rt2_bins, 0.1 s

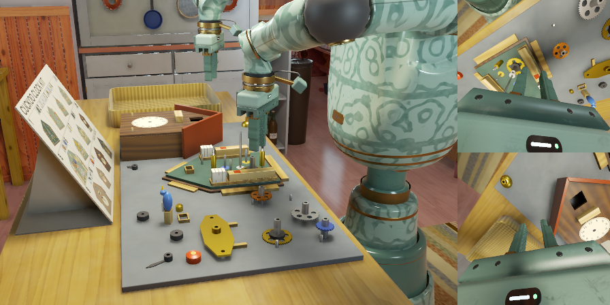R 399 -330 177, 0 0 -100, 50 86 0, 29. L 374 89 116, 0 0 -100, 64 77 0, 25. Base. Camera 641 1027 475, -20 -91 -36, -98 21 -1

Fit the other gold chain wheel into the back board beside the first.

0 128 128 128 128 128 128 188 130 147 129 128 128 128 197 128 128 128
